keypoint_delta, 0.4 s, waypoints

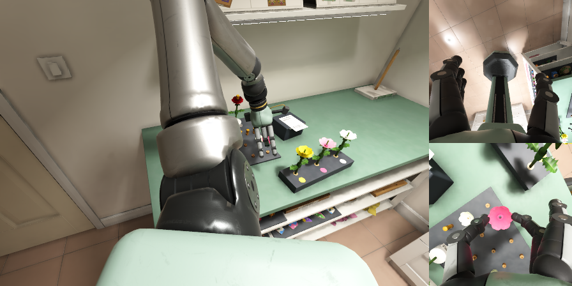R 207 484 586, 35 93 -6, -16 0 -99, 39, tips 0 -29 145, 23 87 141, 0 27 147, -23 93 137. L -433 311 -89, 0 100 0, 7 0 100, 126, tips 0 76 145, 23 -74 147, 0 -74 147, -23 -74 147. Base. Head -86 41. Camera 604, 0 65 76, 100 0 0

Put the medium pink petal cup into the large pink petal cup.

R610425467497501485503500514t500505499i500500500m500493498r500501500 L500500500 B500500500
